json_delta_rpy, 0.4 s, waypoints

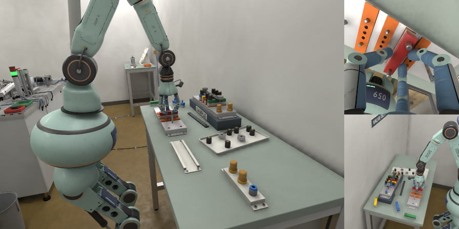R 323 16 60, 1 3 -100, -1 -100 -3, 27, tips 0 -26 146, 16 11 144, -16 11 144. Base. Camera 125 -886 390, 22 91 -35, 97 -25 -4

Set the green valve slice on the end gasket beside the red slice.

{"arm": {"position": {"x": -0.1, "y": 5.8, "z": 34.4}, "rotation": {"roll": 0.0, "pitch": 0.0, "yaw": 9.8}, "grip": 0.34, "thumb": {"thumb_x": 0.0, "thumb_y": -6.6, "thumb_z": 0.0}, "index": {"index_x": 11.9, "index_y": 5.1, "index_z": 2.3}, "middle": {"middle_x": -12.1, "middle_y": 5.3, "middle_z": 2.0}}, "base": {"forward": 0.0, "left": -0.1, "turn_left": 0.0}}
